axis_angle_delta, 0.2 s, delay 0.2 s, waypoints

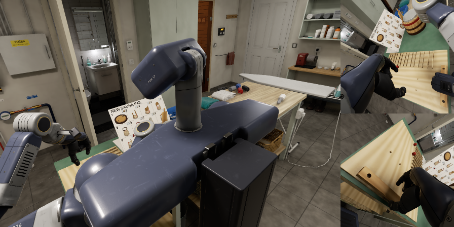R 312 152 930, 0 -30 -95, 100 0 0, 29, tips 15 16 124, 15 77 126, 6 44 74, -10 40 66, -22 39 60. L 401 196 1194, 0 -1 -100, -62 79 -1, 29, tips 15 -16 124, 15 -77 125, 7 -44 74, -10 -40 66, -21 -39 59. Base. Camera -252 287 1645, 70 -56 -45, -64 -77 -4

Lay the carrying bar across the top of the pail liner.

right position: -0.1 -0.3 -1.9; rotation: 1.00 -0.01 -0.06 0.6; gripper: 2.9; thumb: 0.0 -0.1 0.0; index: 0.0 0.0 0.0; middle: 0.0 0.0 0.0; ring: 0.0 0.0 0.0; little: 0.0 0.0 0.0
left position: 0.0 0.0 0.0; gripper: 3.0; thumb: 0.0 0.0 0.0; index: 0.0 -0.1 0.1; middle: 0.0 0.0 0.0; ring: 0.0 0.0 0.0; little: 0.1 0.0 -0.1
base: 0.0 0.0 0.0
